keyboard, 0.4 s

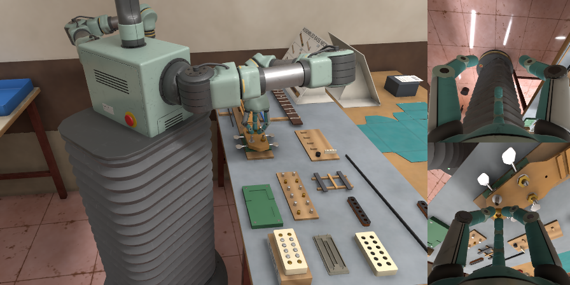R 140 616 1029, 1 100 0, 89 -1 46, 13, tips 0 -15 146, 12 7 146, -13 7 146. L -284 521 1397, 1 100 0, 76 0 64, 80, tips 0 48 147, 42 -24 146, -41 -24 146. Base. Camera 709, -1 55 84, 100 2 0

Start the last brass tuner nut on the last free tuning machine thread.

R> a1 f1 s1 x13 L> x1
